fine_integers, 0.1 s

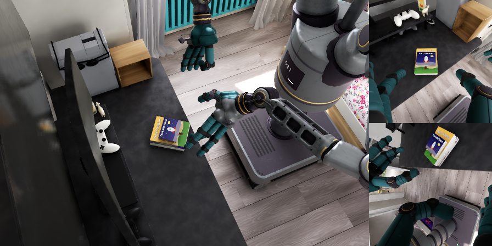R 528 -143 196, 19 70 -69, 16 -72 -68, 102, tips 0 34 167, 37 164 206, 0 164 206, -37 164 206. L 647 47 202, 57 -39 -73, -58 -82 -2, 160, tips 0 96 232, 37 -164 207, 0 -93 235, -37 -164 206. Camera 1003 683 1602, -18 -41 -90, -92 39 2
52808,-14298,19642,-23542,-1031,-3090,10191,0,3350,16711,3685,16413,20597,0,16371,20585,-3685,16358,20650,64742,4664,20245,26078,-8362,10464,16022,0,9596,23241,3685,-16388,20666,0,-9256,23481,-3685,-16379,20642

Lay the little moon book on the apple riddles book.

done
